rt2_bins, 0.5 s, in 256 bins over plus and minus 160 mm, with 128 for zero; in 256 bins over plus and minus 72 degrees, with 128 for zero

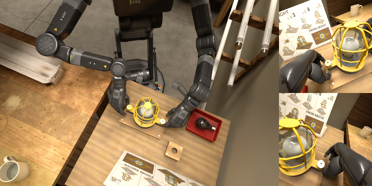R 480 -150 55, 18 28 -94, 84 -55 0, 22, tips 8 20 124, 15 70 126, 6 44 74, -10 40 66, -22 39 59. L 561 33 55, -18 -29 -94, -84 54 0, 21, tips 15 -23 124, 14 -75 126, 7 -44 74, -10 -41 66, -22 -40 59. Base. Camera 789 -173 947, -39 10 -91, 16 99 4

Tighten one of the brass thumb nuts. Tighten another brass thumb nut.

0 116 153 128 128 128 128 220 132 132 128 128 128 128 128 128 129 128 128 128 128 128 128 140 104 128 128 128 128 213 128 128 128 129 132 127 128 128 128 128 128 128 128 128 128 128 128 128
